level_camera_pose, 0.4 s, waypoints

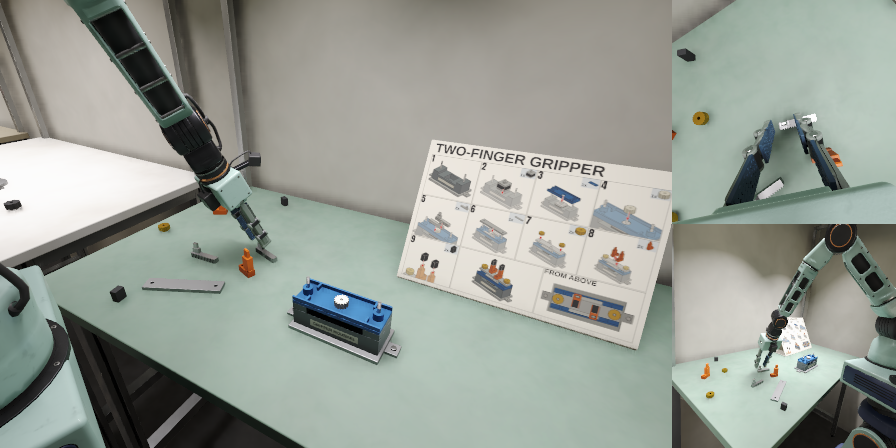R -177 408 710, 30 91 29, 70 0 -72, 37. Base. Camera 460, 1 47 88, 100 -1 0
R456602428530591529570500428037 B500500500

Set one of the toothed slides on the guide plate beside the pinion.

R457605429530591529570500428037
